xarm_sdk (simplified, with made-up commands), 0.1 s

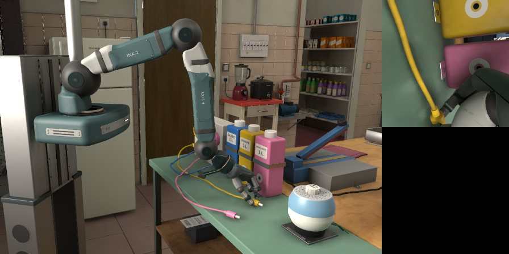R 594 112 16, 49 -37 -79, 60 80 0, 4, tips 16 33 124, 16 60 125, 7 44 67. Base. Camera 605 -914 488, -21 95 -22, 98 22 1
arm.set_servo_cartesian([594.1, 112.2, 15.7, -180.0, 38.0, 142.9])
arm.set_gripper_position(34)
arm.move_thumb(15.5, 33.1, 124.1)
arm.move_index(15.5, 60.2, 125.0)
arm.move_middle(6.9, 43.7, 66.7)
base.move(0.0, 0.0, 0.0)

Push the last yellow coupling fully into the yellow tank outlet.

arm.set_servo_cartesian([592.0, 114.4, 29.8, -179.3, 38.2, 144.1])
arm.set_gripper_position(0)
arm.move_thumb(18.4, 58.1, 114.2)
arm.move_index(20.8, 35.9, 114.3)
arm.move_middle(6.9, 43.7, 64.0)
